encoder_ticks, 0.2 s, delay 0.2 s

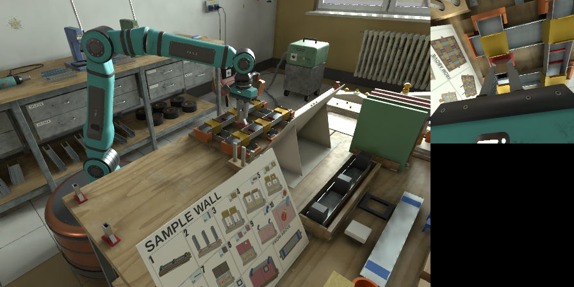R joints -19 11 91 0 78 -51, 724 234 158, 0 0 -100, -94 33 0, 22. Base. Camera 1058 -745 664, -36 76 -53, 91 41 -4
1827,2170,3087,2047,2934,1463,22,0,0,2048

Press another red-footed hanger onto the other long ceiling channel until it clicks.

1750,2273,2947,2047,2972,1545,0,0,0,2048
